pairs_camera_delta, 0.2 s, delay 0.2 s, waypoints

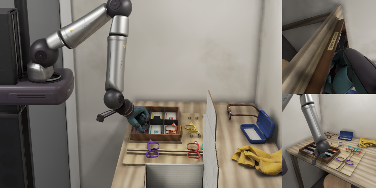R 17 153 1832, 59 78 21, 8 -32 95, 9, tips 18 29 107, 18 63 108, 6 44 67, -10 41 59, -22 41 54. Base. Camera 731, -1 -95 -31

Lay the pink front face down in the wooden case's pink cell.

position x=+0 y=+2 z=+0 grip=-2 thumb thumb_x=+1 thumb_y=+0 thumb_z=+0 index index_x=+0 index_y=-1 index_z=+0 middle middle_x=+0 middle_y=+0 middle_z=+0 ring ring_x=+0 ring_y=+0 ring_z=-1 little little_x=+0 little_y=-1 little_z=+0 | base forward=+0 left=+0 turn_left=+0.0
